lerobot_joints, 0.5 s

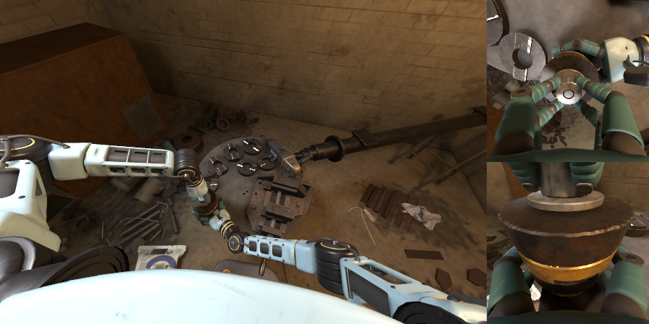R joints 26 -1 -99 58 -83 -33 -144, 359 211 783, 59 76 -26, 79 -61 0, 98, tips 18 -59 132, 19 56 132, -19 47 132, -19 -50 132. L joints 78 58 -111 121 -113 68 -79, 359 215 880, 1 1 -100, -85 -53 -1, 16, tips 20 17 129, 19 -16 130, -19 -12 130, -19 16 130. Torso joints 782. Base. Head 9 54. Camera 123 17 1472, 58 8 -81, 15 -99 0
{"right_j1.pos": 25.7, "right_j2.pos": -1.2, "right_j3.pos": -99.1, "right_j4.pos": 57.6, "right_j5.pos": -83.4, "right_j6.pos": -32.6, "right_j7.pos": -143.6, "right_grip.pos": 88, "right_thumb_x.pos": 18.3, "right_thumb_y.pos": -58.9, "right_thumb_z.pos": 132.1, "right_index_x.pos": 18.6, "right_index_y.pos": 55.8, "right_index_z.pos": 132.3, "right_middle_x.pos": -18.6, "right_middle_y.pos": 47.0, "right_middle_z.pos": 132.2, "right_ring_x.pos": -18.6, "right_ring_y.pos": -49.7, "right_ring_z.pos": 132.0, "left_j1.pos": 78.4, "left_j2.pos": 58.5, "left_j3.pos": -110.8, "left_j4.pos": 121.1, "left_j5.pos": -113.0, "left_j6.pos": 68.2, "left_j7.pos": -79.5, "left_grip.pos": 14, "left_thumb_x.pos": 19.6, "left_thumb_y.pos": 16.8, "left_thumb_z.pos": 129.0, "left_index_x.pos": 18.6, "left_index_y.pos": -15.6, "left_index_z.pos": 130.3, "left_middle_x.pos": -18.6, "left_middle_y.pos": -12.2, "left_middle_z.pos": 129.8, "left_ring_x.pos": -18.6, "left_ring_y.pos": 15.6, "left_ring_z.pos": 130.0, "t1.pos": 781.6, "forward.pos": 0.0, "left.pos": 0.0, "turn_left.pos": 0.0, "pan.pos": 8.6, "tilt.pos": 53.9}

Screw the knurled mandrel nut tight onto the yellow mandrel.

{"right_j1.pos": 25.8, "right_j2.pos": -0.5, "right_j3.pos": -99.1, "right_j4.pos": 58.5, "right_j5.pos": -83.5, "right_j6.pos": -32.6, "right_j7.pos": -143.7, "right_grip.pos": 75, "right_thumb_x.pos": 18.3, "right_thumb_y.pos": -32.9, "right_thumb_z.pos": 135.1, "right_index_x.pos": 19.6, "right_index_y.pos": 15.3, "right_index_z.pos": 131.4, "right_middle_x.pos": -17.6, "right_middle_y.pos": 0.0, "right_middle_z.pos": 122.2, "right_ring_x.pos": -17.6, "right_ring_y.pos": 0.3, "right_ring_z.pos": 122.0, "left_j1.pos": 84.4, "left_j2.pos": 56.4, "left_j3.pos": -116.9, "left_j4.pos": 120.9, "left_j5.pos": -110.5, "left_j6.pos": 65.1, "left_j7.pos": -146.6, "left_grip.pos": 1, "left_thumb_x.pos": 17.7, "left_thumb_y.pos": -3.3, "left_thumb_z.pos": 120.0, "left_index_x.pos": 19.6, "left_index_y.pos": 21.6, "left_index_z.pos": 106.1, "left_middle_x.pos": -17.6, "left_middle_y.pos": 21.8, "left_middle_z.pos": 107.8, "left_ring_x.pos": -17.6, "left_ring_y.pos": -19.4, "left_ring_z.pos": 108.0, "t1.pos": 780.8, "forward.pos": -0.1, "left.pos": -0.2, "turn_left.pos": 0.0, "pan.pos": 8.6, "tilt.pos": 53.9}
